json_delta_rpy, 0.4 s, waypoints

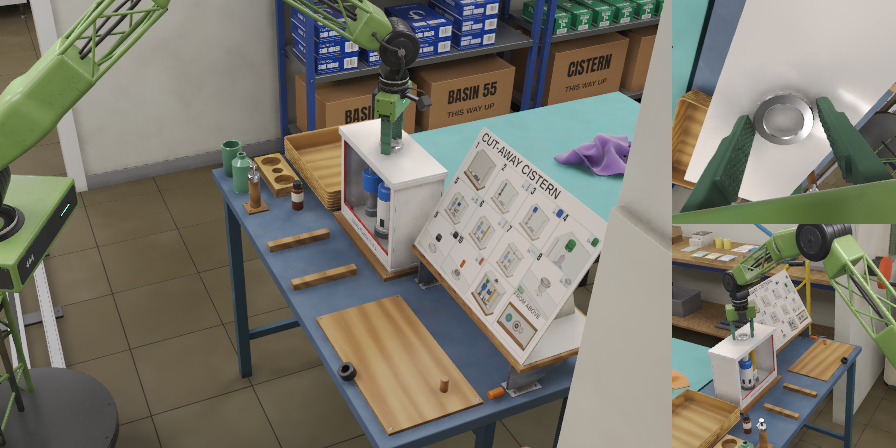R 943 231 1043, 0 0 -100, -31 -95 0, 63. Base. Camera 961 -1389 1908, -7 83 -56, 100 9 0

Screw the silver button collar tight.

{"arm": {"position": {"x": 0.3, "y": -0.7, "z": 0.4}, "rotation": {"roll": 0.0, "pitch": 0.0, "yaw": 37.7}, "grip": 0.61}, "base": {"forward": -0.1, "left": 0.1, "turn_left": 0.0}}
